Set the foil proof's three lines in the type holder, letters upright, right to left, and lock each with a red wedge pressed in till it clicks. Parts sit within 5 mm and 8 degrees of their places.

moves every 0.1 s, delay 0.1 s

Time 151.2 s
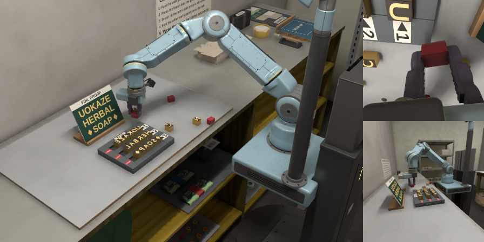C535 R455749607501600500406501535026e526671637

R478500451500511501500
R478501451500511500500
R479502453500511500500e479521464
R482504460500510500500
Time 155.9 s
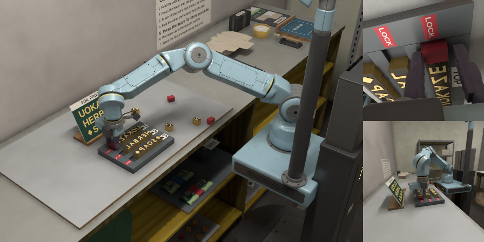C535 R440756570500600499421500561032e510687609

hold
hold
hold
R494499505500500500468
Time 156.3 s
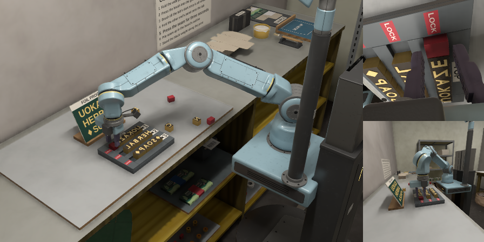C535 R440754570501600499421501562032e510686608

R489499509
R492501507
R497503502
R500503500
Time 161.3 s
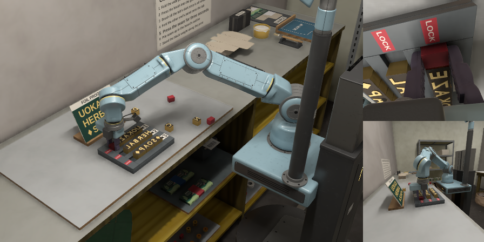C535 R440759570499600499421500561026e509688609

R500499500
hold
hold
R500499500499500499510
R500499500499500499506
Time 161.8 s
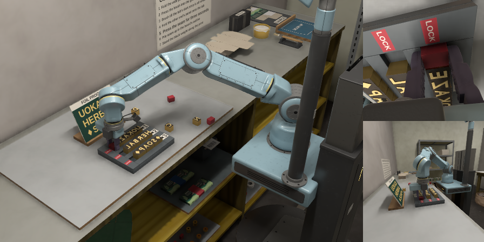C535 R440759570499600499421500561026e509688609

hold
R500499501500500499500
hold
hold
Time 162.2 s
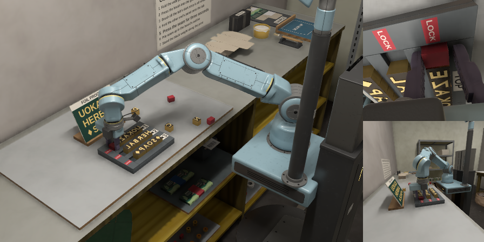C535 R440759570500600498421501561032e509688609

R500494500
R501488501
R502485504500502500500
R504488508500506500505
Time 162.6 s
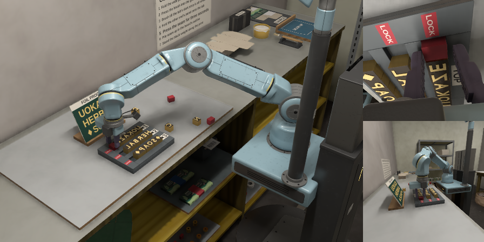C535 R440755571500600498421501562032e510687609

R510492519500513500500
R516495531500520500500
R521498543500527499500e518479535
R524500549500532499500
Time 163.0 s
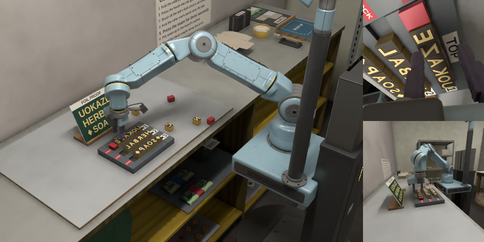C535 R445752581500600498438501578037e514680616

R526500553500534500500
R527500553500534500500
R527500554500535499500
R527500554500535499500
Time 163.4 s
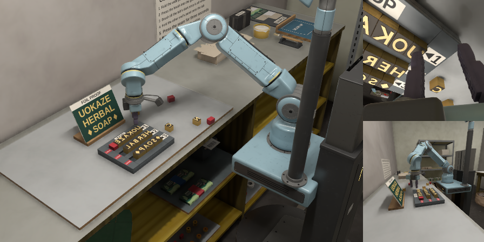C535 R456752604500600498485502599037e525669630

R527500553500535499500e527483523
R527500553500534499500e526486522
R526500553501534500500e525487518
R527500554501535500500
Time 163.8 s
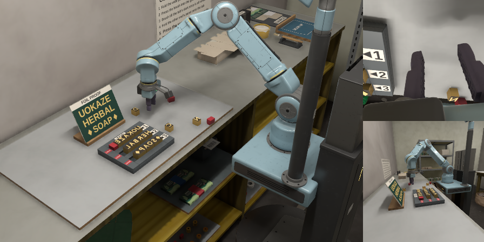C535 R468752627500600499537501593037e536662641

R526502553500534499500
R525504551500533499500
R522507543500528500500
R518508535500522500500
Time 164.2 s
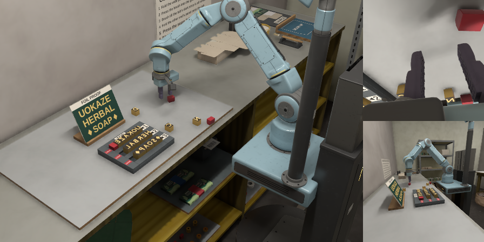C535 R479753650500600499577501563037e546657647

R511508523500514500500
R505506510501507500500
R502503503
hold
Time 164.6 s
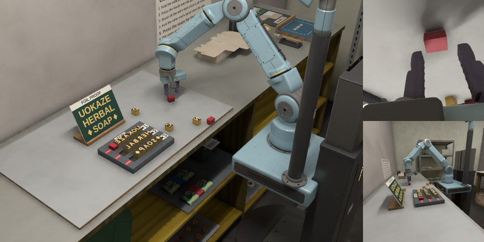C535 R483756658499600500588501548037e549657650

R500500501500500500500
hold
R500501500
R499506499500500499500
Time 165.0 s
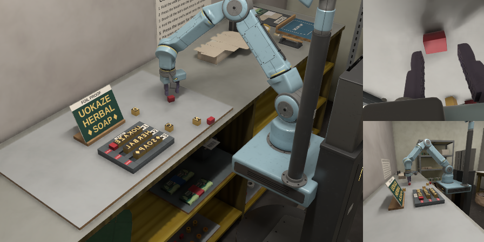C535 R483756658499600500588501548037e549657650

R499511500
R499514500499500499500
R501513500
R500508500500500500500
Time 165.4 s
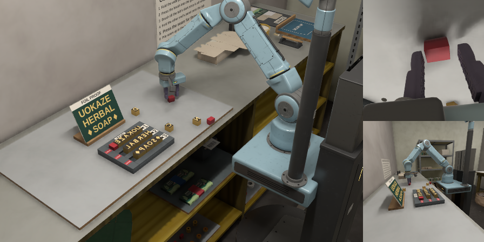C535 R483761658501600499588500548037e547659651

hold
hold
R500500500500500500463
hold
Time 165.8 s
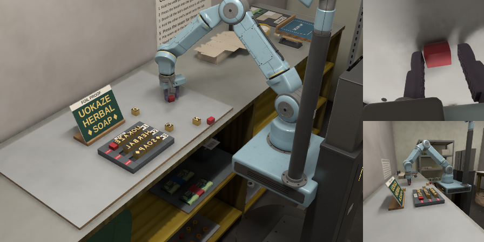C535 R483762658501600499588500548037e546660651

hold
hold
hold
hold
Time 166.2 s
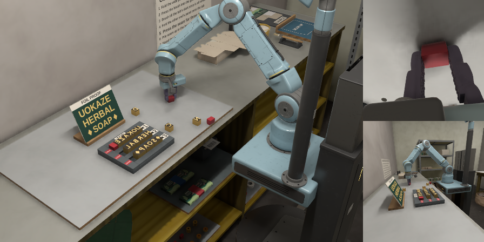C535 R483762658501600499588500548026e546660651

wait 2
R500488499
R500476499e510490497
R499472497500498500500e511489496
R498475494500496500500e508490494
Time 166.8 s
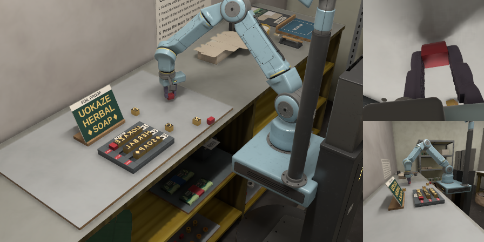C535 R483756658500600500588500548026e549657650

R494482483500490500500
R490490472500484500500
R485496461500477500500
R483498453500472500500
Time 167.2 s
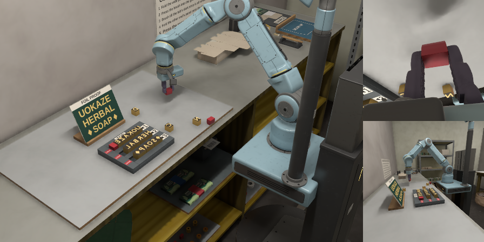C535 R480750651500600499580500560026e549655647

R481500448500469500500
R480500447500469500500
R481500448500469500500e481510488
R482500448500469500500
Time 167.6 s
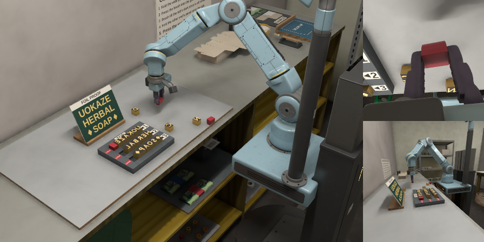C535 R472749627501600500541500591026e540658639

R481500448499469501500
R481500447499469501500
R481500448500469500500
R481500448500469500500
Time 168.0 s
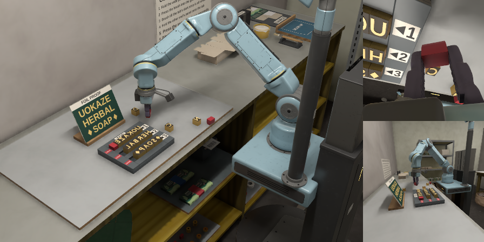C535 R465749607500600499500501600026e533662633

R482500448500470500500
R482500448500470501500
R481501449500469501500e477521473
R482502450500470501500e478523472
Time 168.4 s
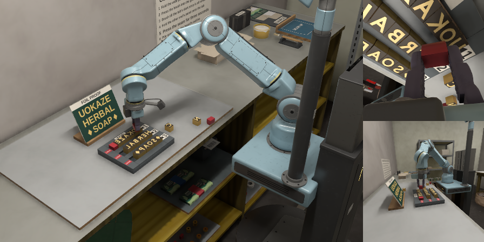C535 R457749584501600500456501590026e523669622

R484504457500475500500
R488504467500481500500
R493504481500488501500
R497503490500494501500
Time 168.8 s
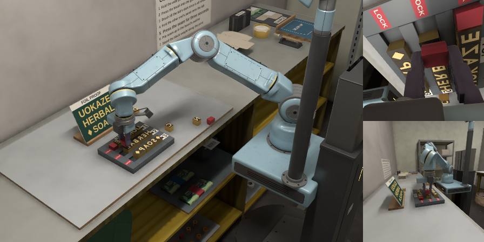C535 R450751564501600500424500564026e514679609

hold
R499500499500499500500
hold
hold
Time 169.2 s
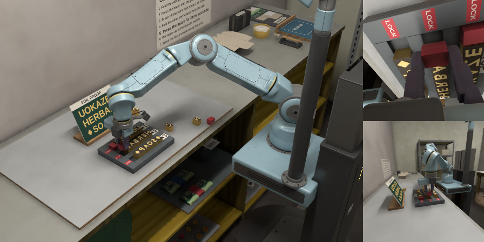C535 R449751562500600500421500562026e514679608

R500506500499500500500
R501511500
R500512501
R500509500
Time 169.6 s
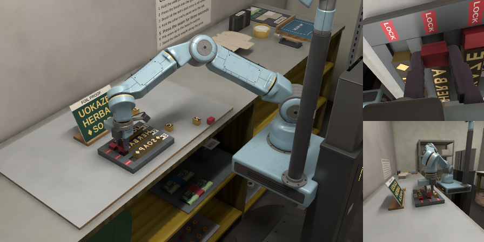C535 R449754563500600499421501561026e513680609

R500507500
R500506500
R500505500
R500504500
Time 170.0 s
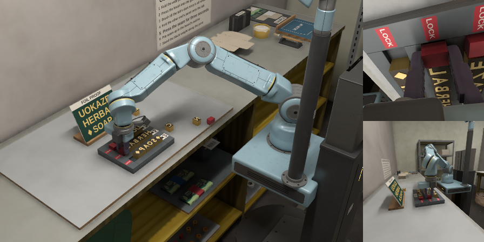C535 R449757563500600499421501561026e512682609

hold
hold
R500506500
R500512500
R500518500
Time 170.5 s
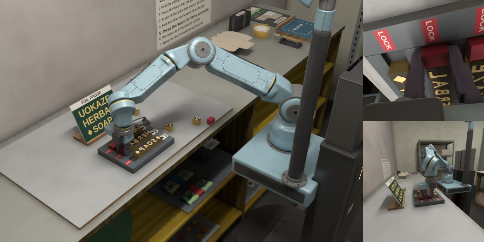C535 R449758563499600499421500561026e512682609

R500523500
hold
R500523500
hold
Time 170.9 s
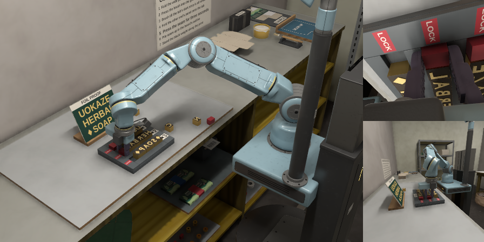C535 R449759563498600500421498562026e512682608

hold
R500512500
R500503500
R500500500
R500499500
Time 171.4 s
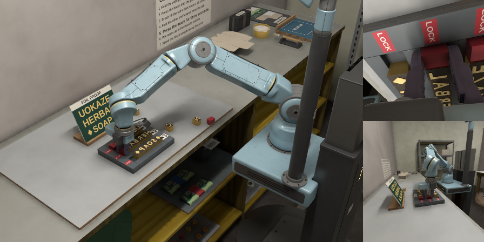C535 R449759563498600500421499561026e512682609

hold
hold
R500499500499500498510
R500499500499500498506
hold
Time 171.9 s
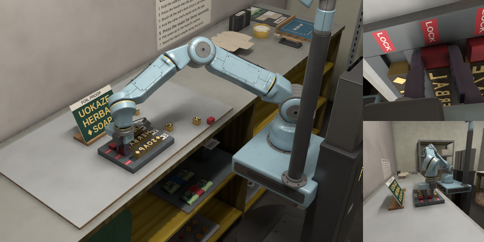C535 R449759562499600499421500562029e512682609

hold
hold
hold
R500494500
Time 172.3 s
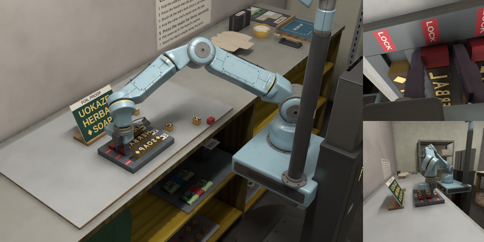C535 R449759562500600499421501561032e512682609

R501489500
R504486502500502501500e504492505
R508488505500505500505
R517492512500511499500
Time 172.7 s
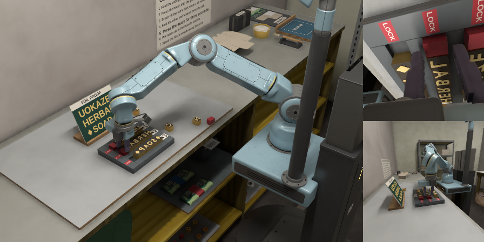C535 R451753564500600499423501564035e514679610

R526495519500517500500
R536498526500523500500
R543500530500527499500
R546500533500529499500
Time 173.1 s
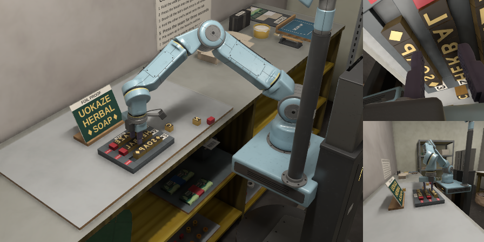C535 R463752572500600499444501583037e521670617

R546500533500529499500e534470522
R546500533500529499500e535472518
R546500533500529499500e537472513
R546500533500529500500e538472509
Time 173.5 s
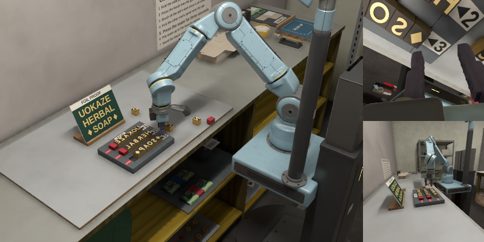C535 R486752589500600499490501599037e540653627

R546500533500530500500e538474506
R546500533500529499500
R546500534500529499500
R544502533500529499500
